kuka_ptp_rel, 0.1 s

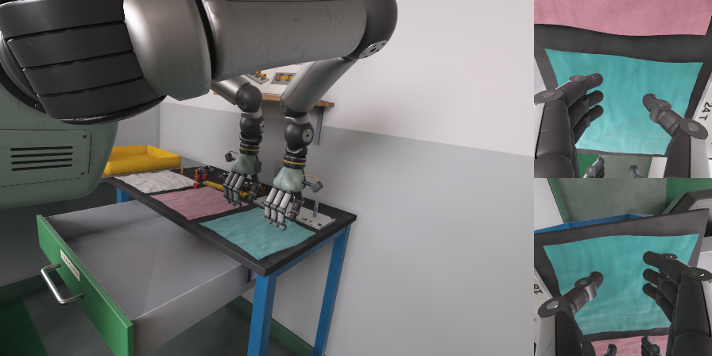R joints 112 22 -127 93 -62 21 -18, 560 -147 859, -4 0 -100, -100 5 4, 49, tips 0 -34 145, 23 33 147, 0 33 147, -23 33 147. L joints 111 3 -127 81 -59 28 -15, 570 27 861, -4 1 -100, 100 -6 -4, 49, tips 0 34 145, 23 -33 147, 0 -32 147, -23 -33 147. Torso joints 666. Base. Camera -30 -536 1153, 76 60 -25, 64 -76 11

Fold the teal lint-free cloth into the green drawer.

R: PTP_REL {A1 -1.19, A2 -0.20, A3 -0.30, A4 -0.52, A5 0.67, A6 -0.84, A7 -0.13}
R: GRIP(50.0)
L: PTP_REL {A1 -1.29, A2 -0.27, A3 -0.38, A4 -0.60, A5 0.55, A6 -0.87, A7 -0.08}
L: GRIP(49.5)
